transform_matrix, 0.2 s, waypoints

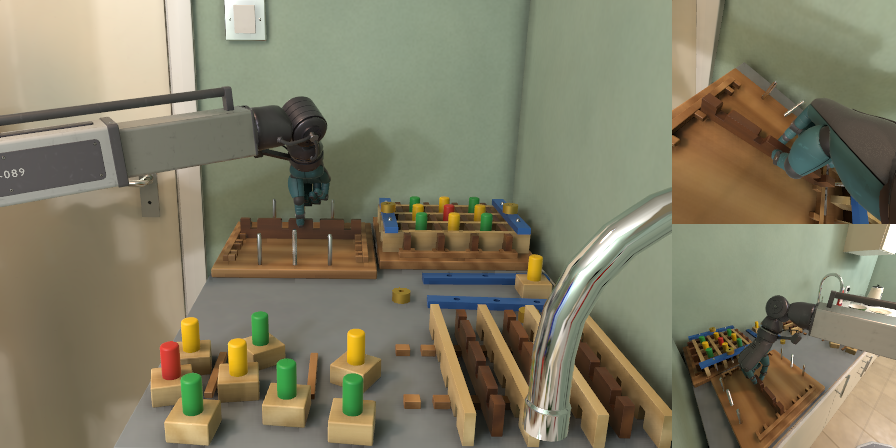R 722 229 983, -2 -5 -100, 31 95 -6, 0, tips 16 36 121, 16 58 121, 7 33 70, -8 29 64, -17 31 56. Base. Camera 467 -958 1338, 25 92 -29, 96 -26 1
matrix: -0.951 0.307 -0.018 0.722 0.308 0.950 -0.053 0.229 0.001 -0.056 -0.998 0.983; gripper: 0.000; thumb: 0.016 0.036 0.121; index: 0.016 0.058 0.121; middle: 0.007 0.033 0.070; ring: -0.008 0.029 0.064; little: -0.017 0.031 0.056
base: 0.000 0.000 0.000

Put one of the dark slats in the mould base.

matrix: -0.951 0.307 -0.018 0.723 0.308 0.950 -0.054 0.230 0.000 -0.057 -0.998 0.985; thumb: 0.015 0.035 0.122; index: 0.016 0.059 0.121; ring: -0.009 0.029 0.064; little: -0.016 0.031 0.057
